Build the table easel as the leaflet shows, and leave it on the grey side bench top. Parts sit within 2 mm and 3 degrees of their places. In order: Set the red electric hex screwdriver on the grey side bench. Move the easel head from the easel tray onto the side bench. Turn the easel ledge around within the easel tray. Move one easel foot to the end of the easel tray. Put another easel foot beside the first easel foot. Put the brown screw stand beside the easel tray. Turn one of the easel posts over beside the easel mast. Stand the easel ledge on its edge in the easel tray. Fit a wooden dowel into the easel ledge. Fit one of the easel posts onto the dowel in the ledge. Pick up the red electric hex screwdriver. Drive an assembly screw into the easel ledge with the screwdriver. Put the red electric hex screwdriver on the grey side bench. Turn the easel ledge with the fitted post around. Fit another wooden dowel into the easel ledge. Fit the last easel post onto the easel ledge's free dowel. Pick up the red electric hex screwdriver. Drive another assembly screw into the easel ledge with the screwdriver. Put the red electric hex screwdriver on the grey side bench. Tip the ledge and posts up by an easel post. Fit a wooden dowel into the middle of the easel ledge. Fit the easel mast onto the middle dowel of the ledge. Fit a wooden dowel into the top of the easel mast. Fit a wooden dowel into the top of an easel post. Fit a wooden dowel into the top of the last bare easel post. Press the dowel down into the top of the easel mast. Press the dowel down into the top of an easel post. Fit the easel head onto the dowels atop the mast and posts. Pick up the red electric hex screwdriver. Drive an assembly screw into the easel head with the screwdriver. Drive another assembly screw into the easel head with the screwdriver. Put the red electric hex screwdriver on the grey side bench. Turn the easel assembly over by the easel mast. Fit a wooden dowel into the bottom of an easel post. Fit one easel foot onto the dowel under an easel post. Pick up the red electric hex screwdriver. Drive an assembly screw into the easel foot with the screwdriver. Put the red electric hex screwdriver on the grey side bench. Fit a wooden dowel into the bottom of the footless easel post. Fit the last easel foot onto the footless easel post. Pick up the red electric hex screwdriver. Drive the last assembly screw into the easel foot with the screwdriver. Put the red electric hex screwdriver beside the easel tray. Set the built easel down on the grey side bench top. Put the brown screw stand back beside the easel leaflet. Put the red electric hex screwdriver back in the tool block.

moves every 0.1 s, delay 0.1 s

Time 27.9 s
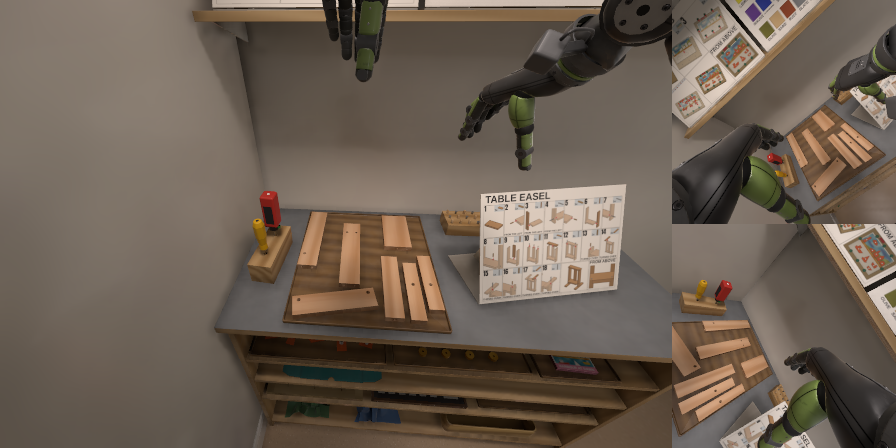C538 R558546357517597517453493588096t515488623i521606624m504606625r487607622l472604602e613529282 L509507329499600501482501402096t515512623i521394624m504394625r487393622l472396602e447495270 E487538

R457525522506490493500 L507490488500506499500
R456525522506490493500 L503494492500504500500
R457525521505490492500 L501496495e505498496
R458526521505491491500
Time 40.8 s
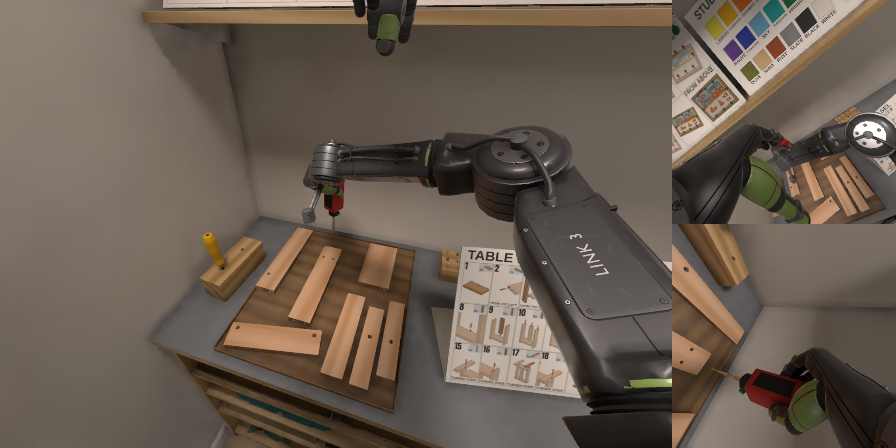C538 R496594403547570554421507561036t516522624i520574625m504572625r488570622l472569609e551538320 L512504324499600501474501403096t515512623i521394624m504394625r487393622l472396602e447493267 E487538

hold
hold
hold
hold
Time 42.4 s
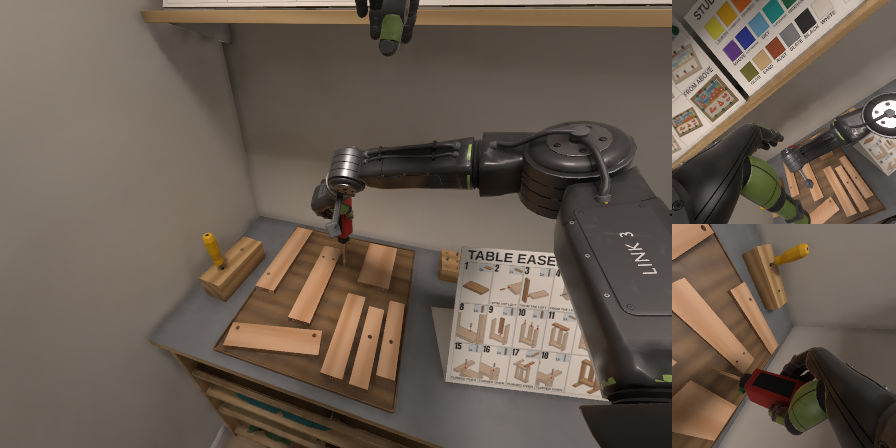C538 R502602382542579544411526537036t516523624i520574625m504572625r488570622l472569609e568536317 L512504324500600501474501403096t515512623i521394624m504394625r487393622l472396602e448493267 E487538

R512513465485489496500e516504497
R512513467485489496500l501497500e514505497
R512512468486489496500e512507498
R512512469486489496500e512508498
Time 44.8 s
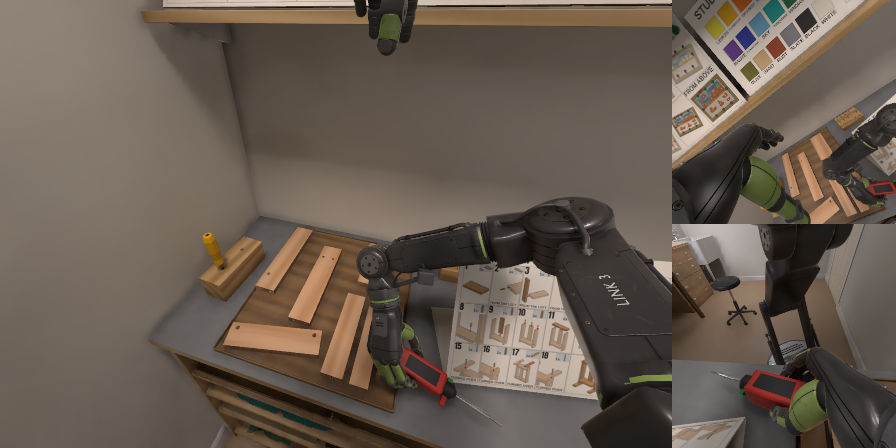C538 R539639308561577483456514411036t514522624i521574625m503572625r487570622l472569609e576563317 L512504325500600501474501404096t515512623i521394624m504394625r487393622l472396602e448493267 E487538

R509509478489491497500e492514501
R507507483492493497500t502540484m501486495l499498500e492512501
R504504489495496498500e494506501
R502502493497498499500e498504500
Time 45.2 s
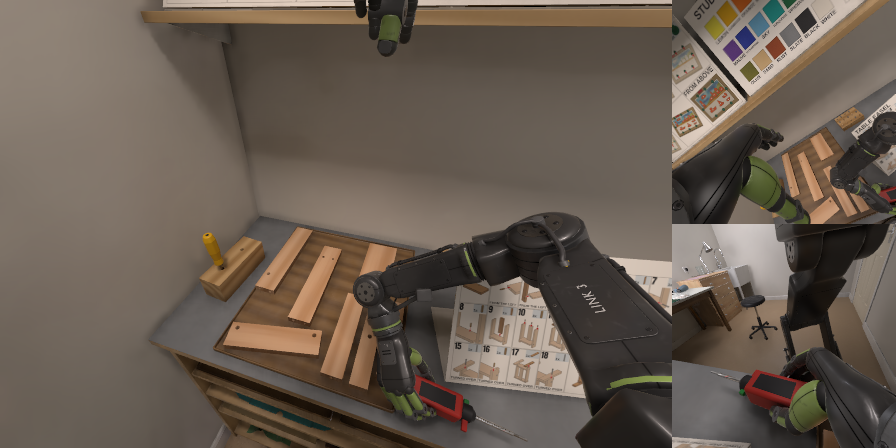C538 R543644299567572479468502405036t514522624i521573625m504572625r487570622l471569609e573568318 L512504325500600501474501403096t515512623i521394624m504394625r487393622l472396602e448493267 E487538

Rl500500499e499503500
hold
hold
Rl500497500
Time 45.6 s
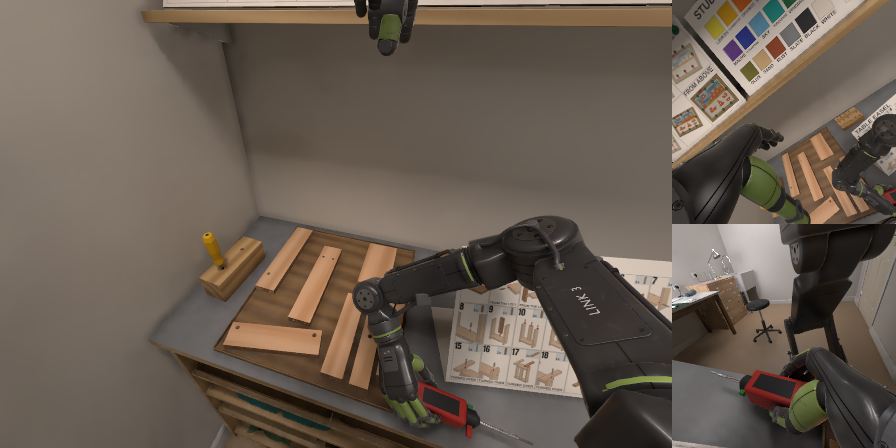C538 R544645298567571479469500405036t514522624i521573625m504572625r487570622l472569609e573569318 L512504325500600501474500404096t515512623i521394624m504394625r487393622l472396602e448493267 E487538

hold
hold
R500505498500499498500l500499500
R501512498500499496500
R500515498 L499499498
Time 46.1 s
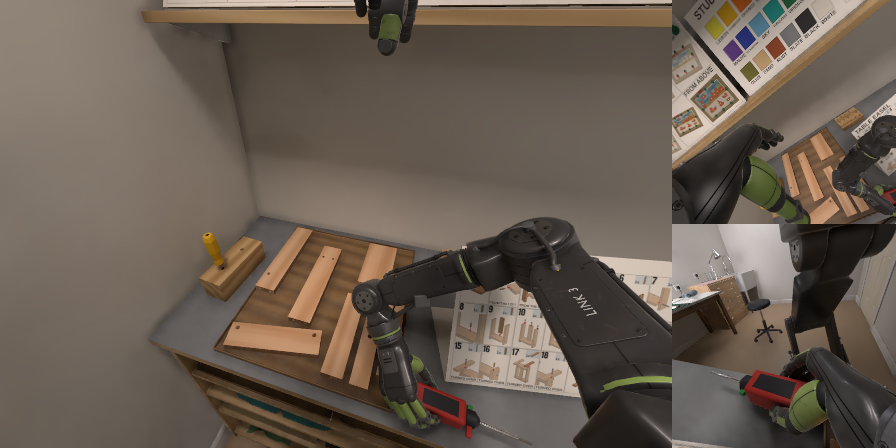C538 R544647298569569479470501405036t514522624i521573625m504572625r487570622l472569609e572571318 L512504325500600501474501403096t515512623i521394624m504394625r487393622l472396602e448493267 E487538

R500514498
R500510498
R499507499
R500507499500500499500
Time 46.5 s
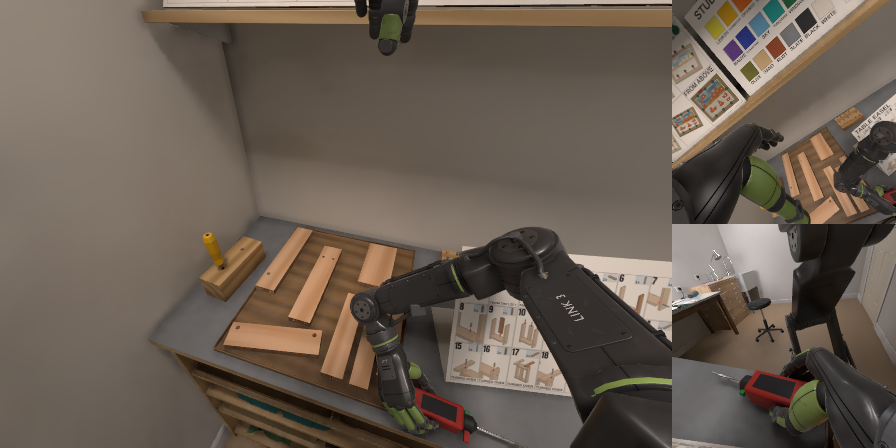C538 R544652298569569479470501405036t515522624i521573625m504572625r488570621l475568608e570574318 L512504325500600501474501403096t515512623i521394624m504394625r487393622l472396602e449493267 E487538

R500508499t502540484i500478494r500495499l495499501
Rt505541483m500488496l498499501
hold
hold
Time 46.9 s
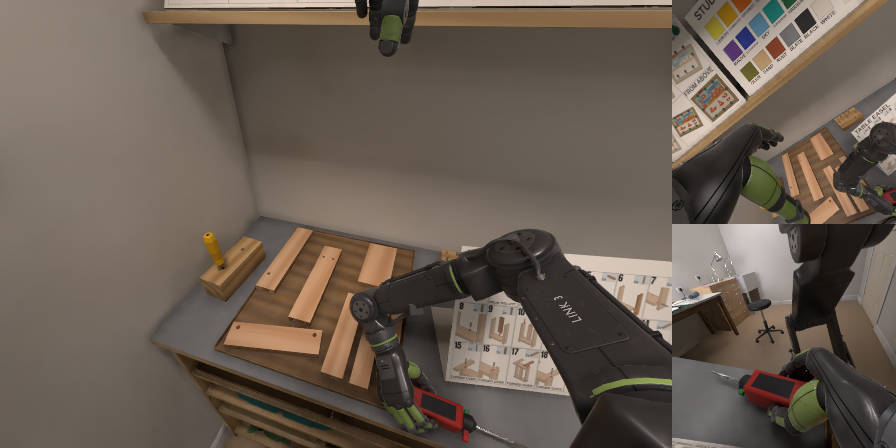C538 R544652298569569478470499404036t517521624i522573625m504571625r489570621l476568609e570575318 L512504325500600501474501404096t515512623i521394624m504394625r487393622l472396602e449494268 E487538

hold
R499498499500500500500
hold
hold
R500500499
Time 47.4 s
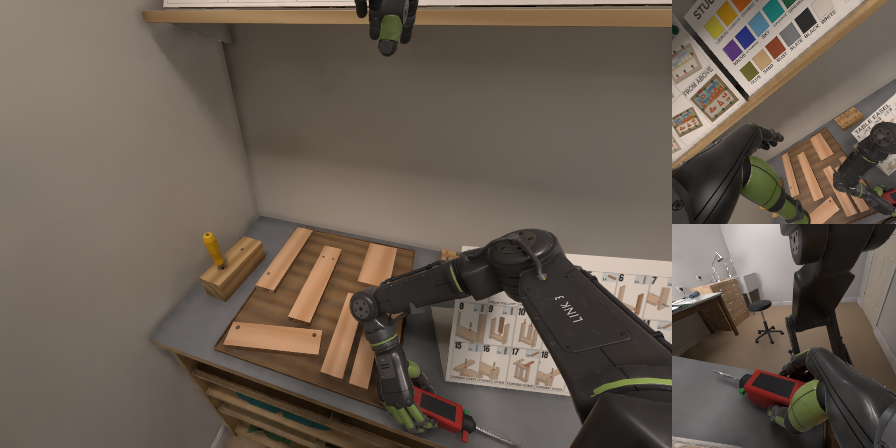C538 R543652298568570478471498404036t517522624i522573625m504571625r488570621l475568609e570575317 L512504325500600501474500403096t515512623i521394624m504394625r487393622l472396602e449494267 E487538

R499498498500500500500
hold
R499498499
hold
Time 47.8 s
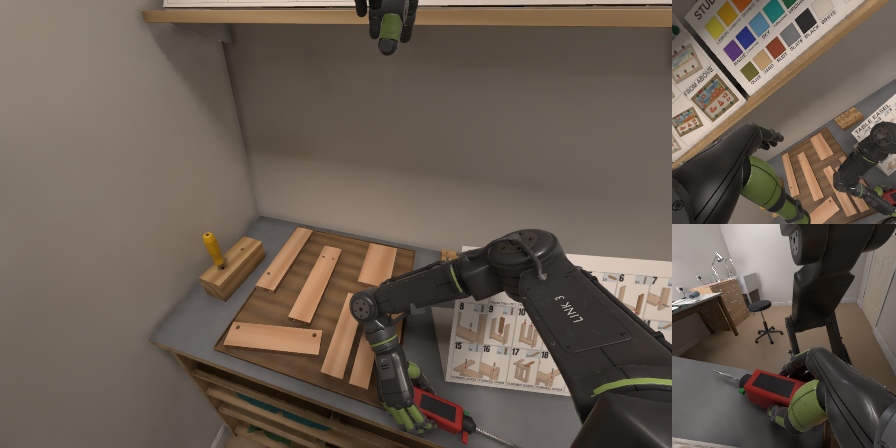C538 R543652298568570478471498404036t517522624i522573625m504571625r488569621l474568609e570575317 L512504325500600501474501403096t515512623i521394624m504394625r487393622l472396602e448493267 E487538

Rt502539485i499478494l500499500
R499499499t501520495i499489498m500494499r500498500
Rt500499500i500501500m500501500r500501500l500501500
Rt500498500i501502500m500502500r500502500l500503500
R500499499t500497500i501504500m500504500r500505500l500505500
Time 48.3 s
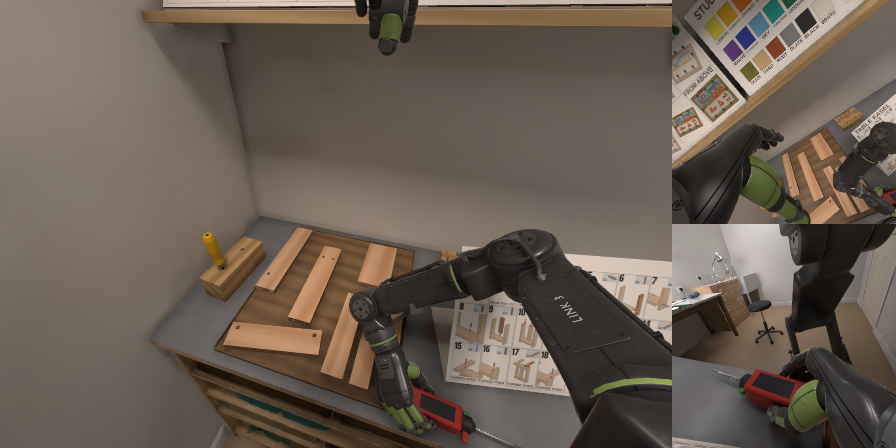C538 R543652298568570478471498404039t516519625i521575626m504573625r488570621l475568609e570575317 L512504325500600501474501403096t515512623i521394624m504394625r487393622l472396602e448493267 E487538

Rt500489500i500511500m500511500r500511500l499516500
Rt500488499i499508500r500512500l499513500
Rt499493500i499504500m500506500r500509500l499508500
Rt499499500l499504500
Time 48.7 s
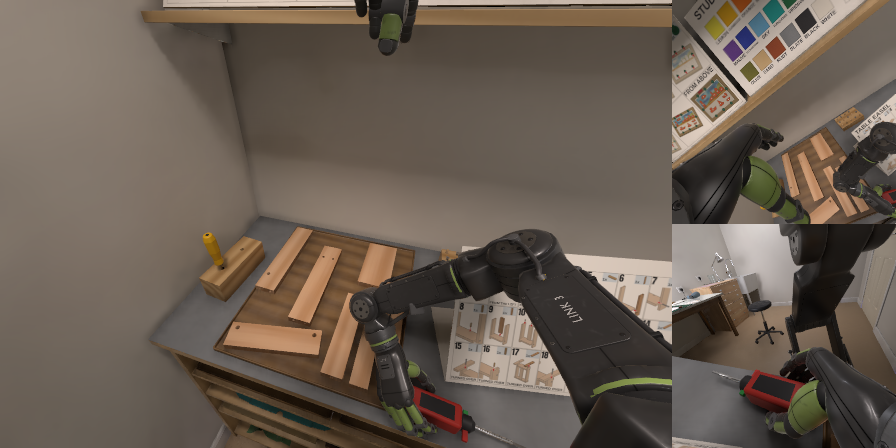C538 R543652298568570478471498404060t516509624i521584626m504583625r488582622l474583609e570575317 L512504325500600501474501403096t515512623i521394624m504394625r487393622l472396602e448493267 E487538

Rt499502500r500501500
Rl499502500
hold
Rl498501499
hold
R500496498502500498500l498500499
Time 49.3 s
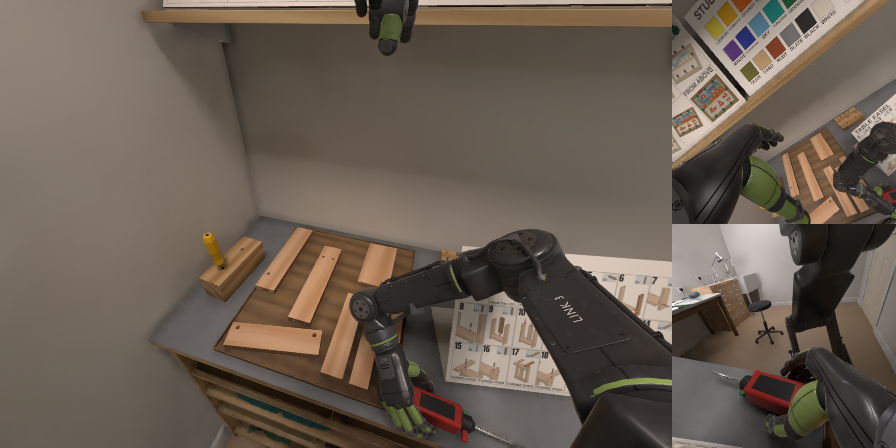C538 R543652298568570478471498404059t515510624i521584626m503583625r488584621l473587609e570575317 L512504325500600501474501403096t515512623i521394624m504394625r487393622l472396602e448493267 E487538

R501491498503501497500t500499500i500501500m501501500r500501500l499501500
R499482499502502498500t500494500i500506500m501506500r500506500l500506500
R495473501502504500500m500506500
R486476505504508500500
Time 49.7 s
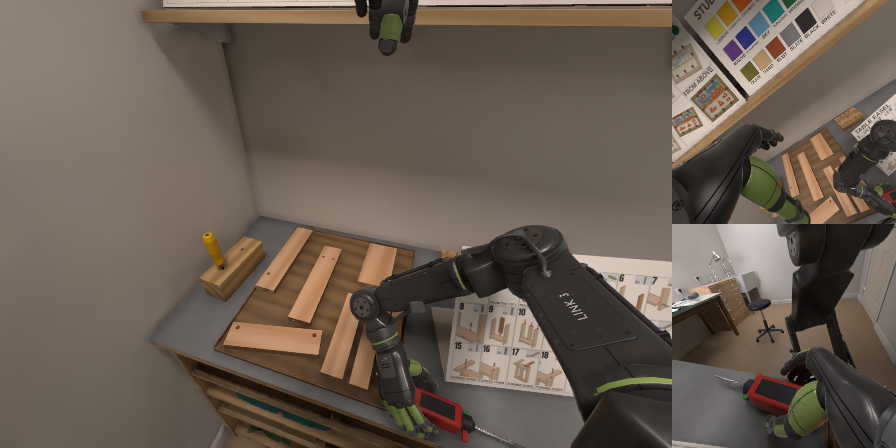C538 R543646298570568478469502405066t515506624i521587626m504587626r488588622l472591608e573570317 L512504325500600501474500403096t515512623i521394624m504394625r487393622l472396602e448493267 E487538

R477487510506513499500l501500500
R473495513507516499500e492496503
R472496514507517499500e492494503
R472496513508517499500
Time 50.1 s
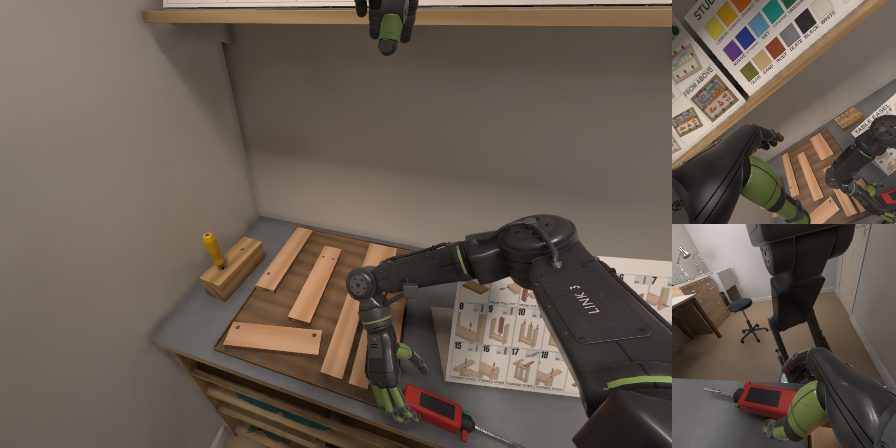C538 R534641303565570471450510414070t515504624i521589626m504589625r488590621l473592608e570567319 L512504325500600501474501403096t515512623i521394624m504394625r487393622l472396602e448494267 E487538

R472497512508517499500
R472497512508517499500
R472497513508517499500
R473496513507516499500
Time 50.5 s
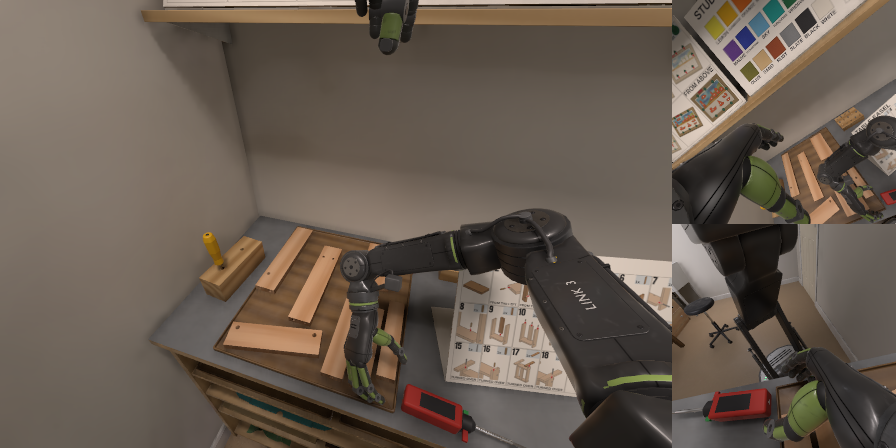C538 R521640308558573463430521431071t515504624i521589626m504589625r488590621l473592608e568566319 L512504324500600501474501403096t515512623i521394624m504394625r487393622l472396602e449493267 E487538

R473496512507516499500e493494502
R474497511508517499500e494492502
R475497511508517499500
R476497511508516500500
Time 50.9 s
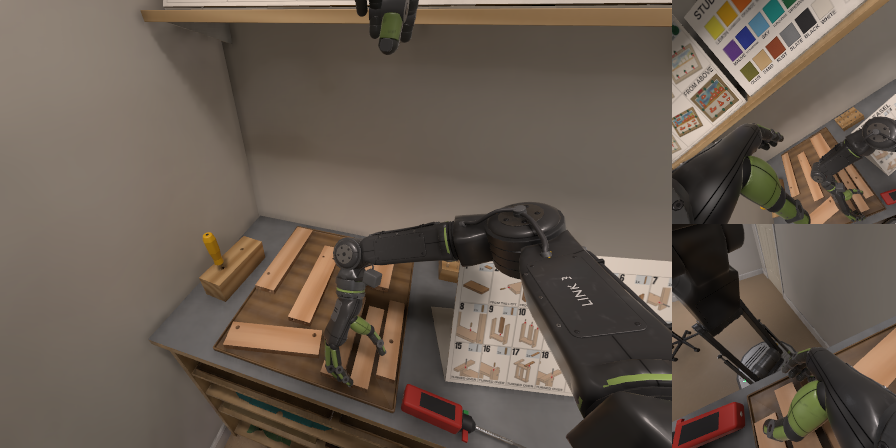C538 R509639314549576458416529454071t515504624i521589626m504589625r488590621l473592608e565563320 L512504324500600501474501403096t515512623i521394624m504394625r487393622l472396602e448493267 E487538

R477498510508516500500
R478498509508517499500
R479498509508517499500
R480499508508516499500e497491501
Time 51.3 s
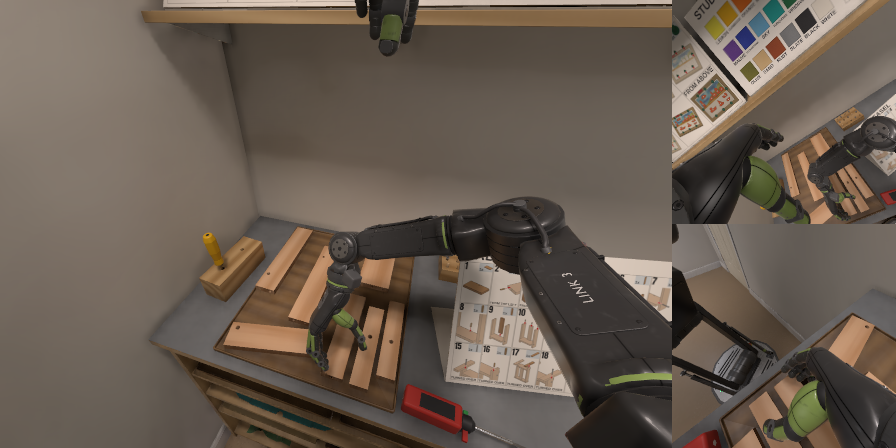C538 R499639319539580455408534480071t515504624i521589626m504589625r488590621l473592608e565561320 L512504324500600501474501403096t515512623i521394624m504394625r487393622l472396602e448493267 E487538

R481499507507516499500e495488501
R482499506508517500500
R483500506508517500500
R484501506508517499500
